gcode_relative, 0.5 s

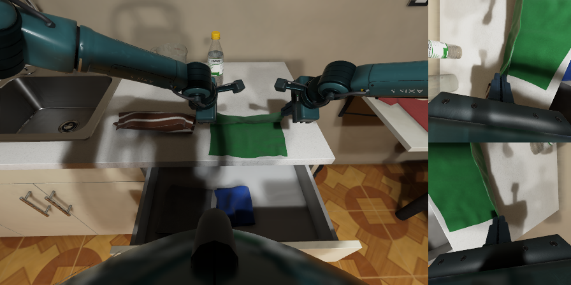R 590 -217 1009, 55 15 -82, 83 -1 55, 2. L 590 4 1005, 54 -16 -83, -84 1 -54, 2. Base. Head 0 48. Camera 108 0 1403, 67 0 -74, 0 -100 0

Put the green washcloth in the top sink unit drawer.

T1 G91 G1 X-36.9 Y-0.9 Z-27.9 A0.1 B-7.3 C0.0 S2.8
T2 G91 G1 X-36.7 Y-1.8 Z-26.3 A0.0 B-7.9 C-0.1 S2.9
